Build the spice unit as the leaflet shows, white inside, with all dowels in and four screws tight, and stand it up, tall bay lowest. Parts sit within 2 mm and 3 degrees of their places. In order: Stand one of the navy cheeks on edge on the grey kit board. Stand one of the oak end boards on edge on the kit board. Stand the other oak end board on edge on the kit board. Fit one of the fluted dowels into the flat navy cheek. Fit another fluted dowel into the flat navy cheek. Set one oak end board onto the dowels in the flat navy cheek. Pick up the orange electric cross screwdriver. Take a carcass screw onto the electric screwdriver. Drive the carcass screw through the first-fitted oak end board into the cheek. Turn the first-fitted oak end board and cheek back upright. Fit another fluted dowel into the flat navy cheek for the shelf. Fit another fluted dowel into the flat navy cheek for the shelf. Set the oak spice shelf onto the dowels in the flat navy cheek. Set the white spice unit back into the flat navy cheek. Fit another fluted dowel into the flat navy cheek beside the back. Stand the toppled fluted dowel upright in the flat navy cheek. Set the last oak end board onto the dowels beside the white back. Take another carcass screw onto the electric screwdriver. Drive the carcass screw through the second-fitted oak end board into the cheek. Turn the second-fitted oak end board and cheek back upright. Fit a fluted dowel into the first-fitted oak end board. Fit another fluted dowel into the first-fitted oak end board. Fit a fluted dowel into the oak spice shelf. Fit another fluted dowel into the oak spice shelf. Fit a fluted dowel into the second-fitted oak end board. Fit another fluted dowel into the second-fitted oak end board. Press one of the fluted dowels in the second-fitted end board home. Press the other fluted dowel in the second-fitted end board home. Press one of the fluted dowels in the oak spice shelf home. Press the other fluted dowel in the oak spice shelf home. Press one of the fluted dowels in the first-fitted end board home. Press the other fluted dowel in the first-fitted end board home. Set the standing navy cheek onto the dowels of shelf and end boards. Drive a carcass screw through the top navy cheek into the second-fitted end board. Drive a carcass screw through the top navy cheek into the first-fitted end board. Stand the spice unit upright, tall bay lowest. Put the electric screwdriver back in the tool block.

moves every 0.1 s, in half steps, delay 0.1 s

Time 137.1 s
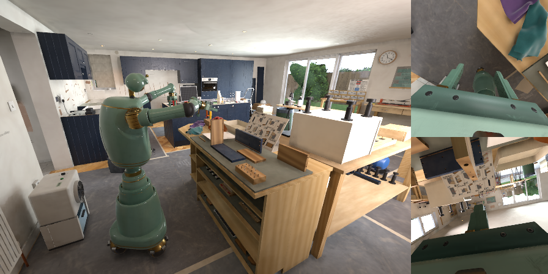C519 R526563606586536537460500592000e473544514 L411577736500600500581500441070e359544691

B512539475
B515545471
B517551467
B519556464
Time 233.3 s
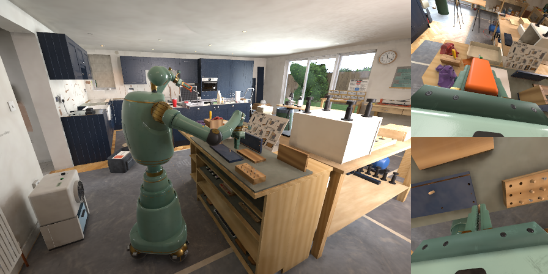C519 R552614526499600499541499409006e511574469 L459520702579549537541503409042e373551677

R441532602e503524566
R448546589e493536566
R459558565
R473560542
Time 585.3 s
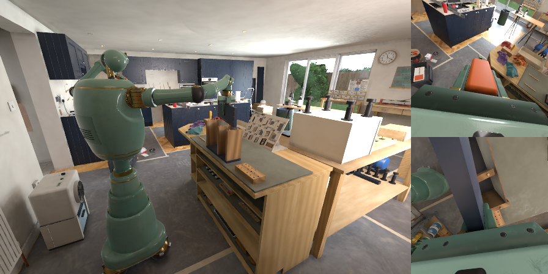C519 R535560542500600500598500521018e489520490 L307499679544548576586502449042e245524604

B488515491
B492511493
hold
hold
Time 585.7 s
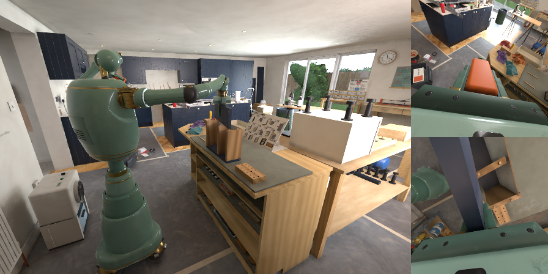C519 R528560536500600500598500518018e480520485 L304499680546548574584502446042e239524606

hold
hold
hold
hold
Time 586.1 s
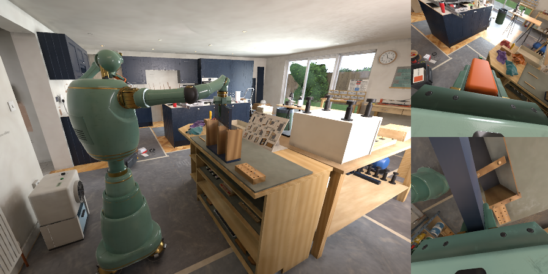C519 R528561536500600500598500518018e479520485 L304499680546548574584502446042e239524607

hold
hold
hold
hold
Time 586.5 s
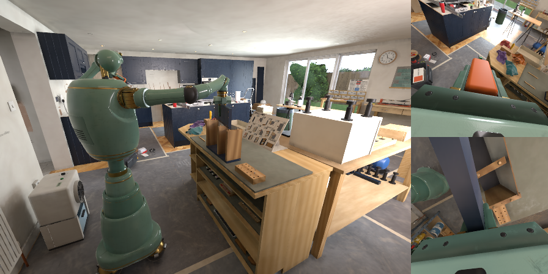C519 R528561537500600500598500518018e479520485 L304499680546548574584502446042e239524607

R500498504503498492500
R503498512505498482500
R509498521510498471500 L498500498
R510496529513496459500
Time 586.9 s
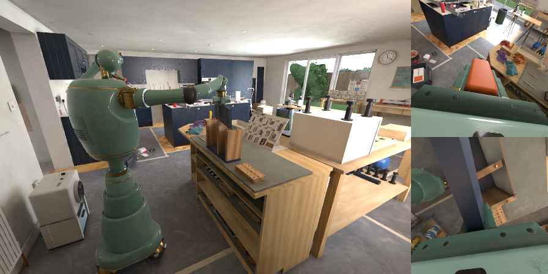C519 R529560539509600503598491519018e479520483 L304499680546548574584502446042e239524606

R512496533516494451500
R512496535518492449500
R512498535516492449500
R511498537516492447500
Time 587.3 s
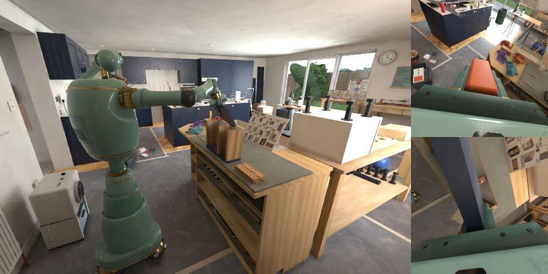C519 R532559546544589514587454520018e478523475 L304499680546548574584502446042e239524606

R509500537518492447500
R509502537518494447500
R507502537518494449500
R507504537516492447500
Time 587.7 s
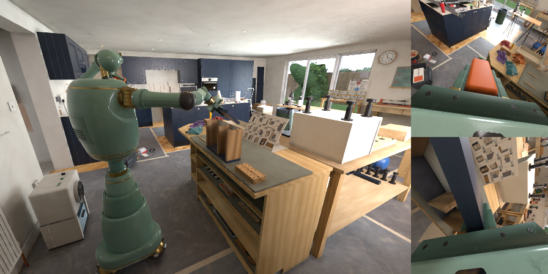C519 R535559555573563526561422516018e477526470 L304499680546548574584502446042e239524606

R506508534516492447500
R506512534516494447500
R504514534516494449500
R500518532515494453500
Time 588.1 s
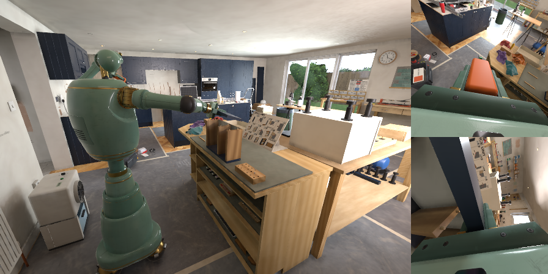C519 R537561563589527536525404508018e477531472 L304499680546548574584502446042e239524606

R498526524513494463500
R497534516508496474500e502524530
R496538506503498484500
R494536500
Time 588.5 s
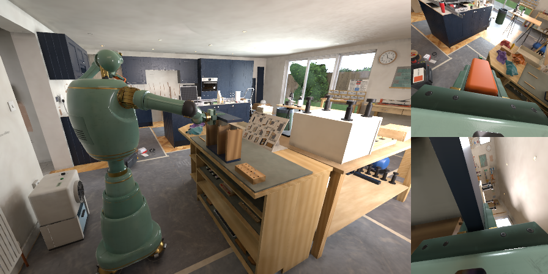C519 R537567568591501541501400501018e478538479 L304499680546548574584502446042e239524606

R494530498
R496520498
hold
hold
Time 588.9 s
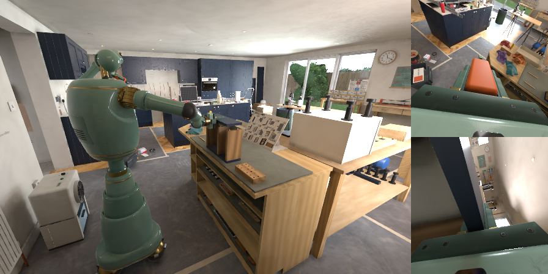C519 R536573567591500541500400501018e477541481 L304499680546548574584502446042e239524606

R500500500
hold
hold
R500504498
R502508498
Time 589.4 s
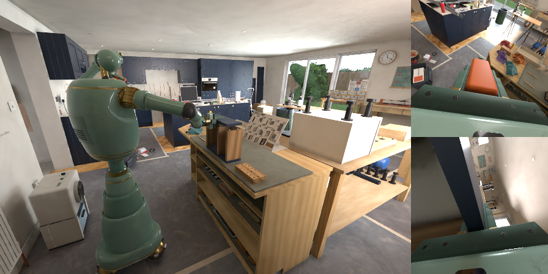C519 R536573568591500541500400501018e477541481 L304499680546548574584502446042e239524606

R504512500502500498500
R506512500
R504512498
R502510498
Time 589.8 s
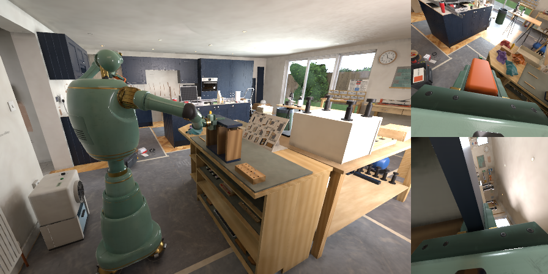C519 R537575568591499541499400500018e477542482 L304499680546548574584502446042e239524606

hold
R500502500
hold
hold
R498500498
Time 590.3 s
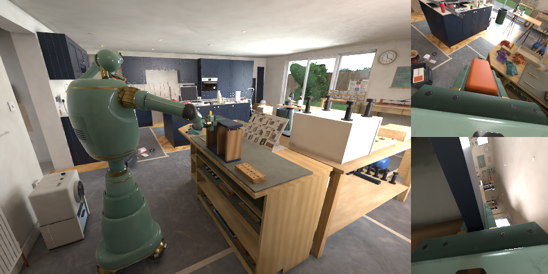C519 R538576568591499541499400500018e477543483 L304499680546548574584502446042e239524606

R498500498500498500500
hold
hold
hold
R498504498
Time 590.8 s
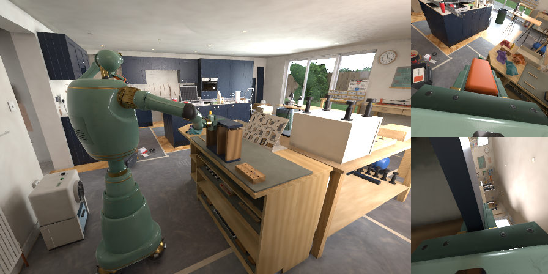C519 R538576568591500542499400501018e477543482 L304499680546548574584502446042e239524606

R498506498
R498508498
R498508498
R498508498
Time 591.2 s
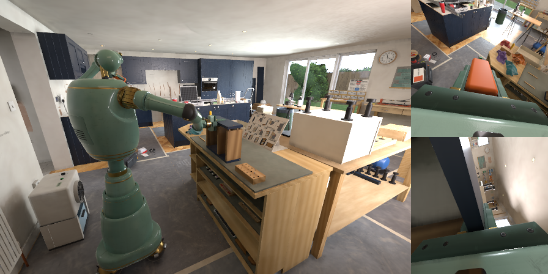C519 R537577568591500542499400500018e477543482 L304499680546548574584502446042e239524606

R500508498
R500508498
R498508498
hold
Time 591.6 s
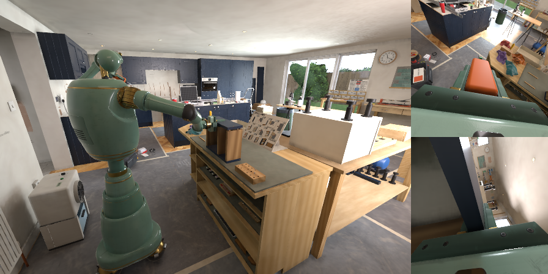C519 R538578568591499541499400501018e477544483 L304499680546548574584502446042e239524606

R498508498
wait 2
R498510498
R498516498
R498522498
R498526498
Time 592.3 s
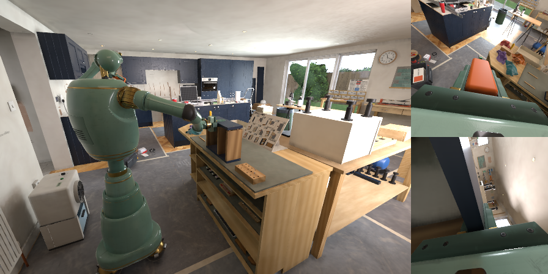C519 R538578568591499541499400500018e477544483 L304499680546548574584502446042e239524606

R498530498
R498532498
R498534498
R498536498
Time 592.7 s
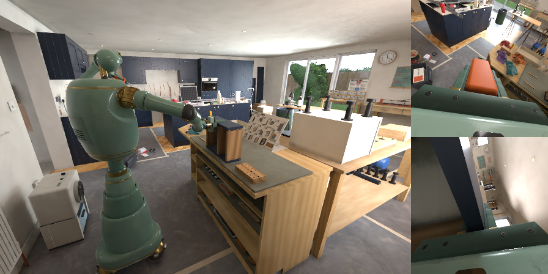C519 R538579568591499541499400500018e477544484 L303499680546548574584502446042e239524607

hold
hold
R498536498
hold
R498538498
hold
R498536498
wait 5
R498538498
hold
R498536498
hold
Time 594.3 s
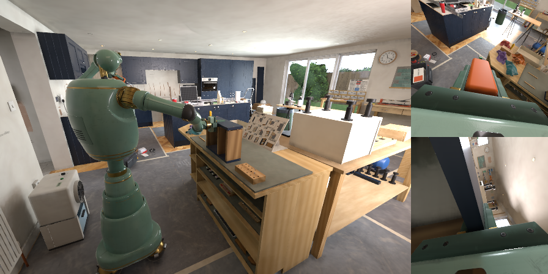C519 R538579568591499541499400500018e477545484 L303499680546548574584502446042e239524606

hold
hold
R498536496500500500528
R498532496
R498524498
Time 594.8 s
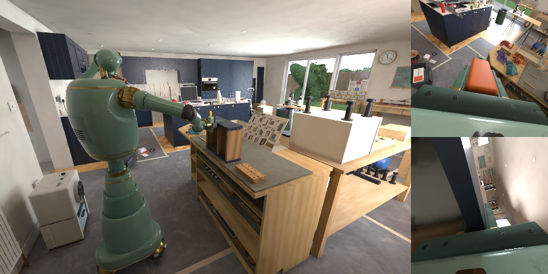C519 R537581568591501542501400501036e477545484 L303499680546548574584502446042e239524606

R500492500
R498490498
R498494498
hold
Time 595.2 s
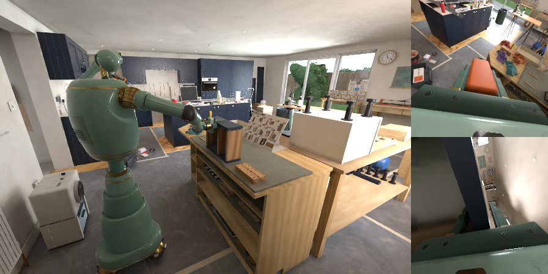C519 R537580568591500541499400501046e477545484 L304499680546548574584502446042e239523606

hold
hold
R496502498
R488502493
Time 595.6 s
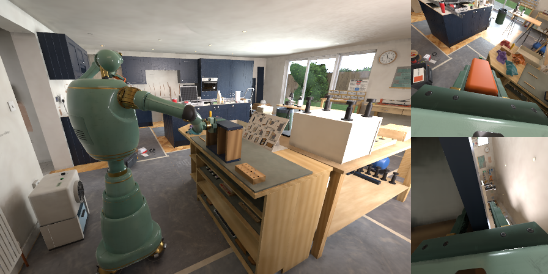C519 R538580568591499541499400501046e477545484 L304499680546548574584502446042e239524606

R477504486
R456506477
R440506472500500502500
R432502469500502504500
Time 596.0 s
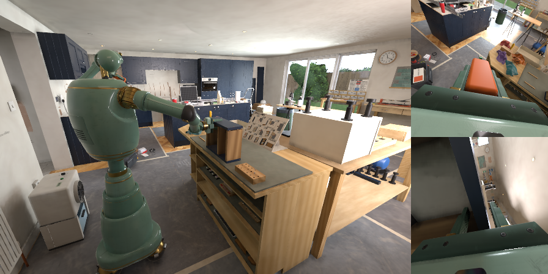C519 R530580564591500542500400501046e476545480 L304499680546548574584502446042e239524606

R436498473498504506500
R451490484493506518500
R468480500490510529500
R481472513485516541500
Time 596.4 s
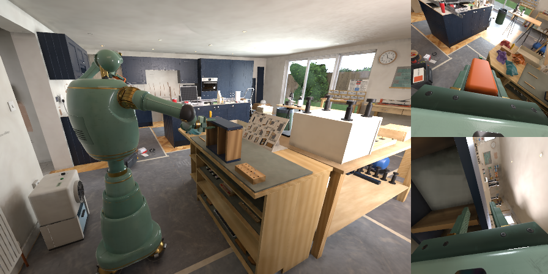C519 R518578560592511538510401504046e476543475 L304499680546548574584502446042e239524606

R488470523482518549474e512476533
R493474538484518549500e514478555
R496480550487518543500
R501488566489516535500
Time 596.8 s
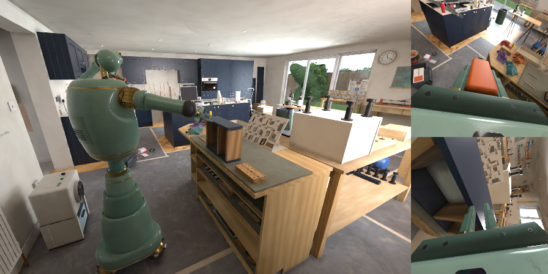C519 R516572566586545523543411511020e478538481 L304499680546548574584502446042e239524606

R506498581494514532480
R508502585496514530500
R508502585496516528500
R508504581496514526500
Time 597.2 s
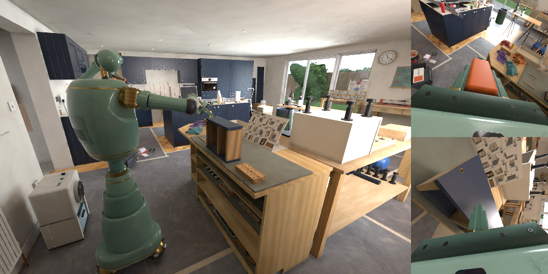C519 R517570584575565511565424509000e478538503 L304499680546548574584502446042e239523606

R507508573498512522500
R504516550499508516500
R502520528499506510500
R503518510
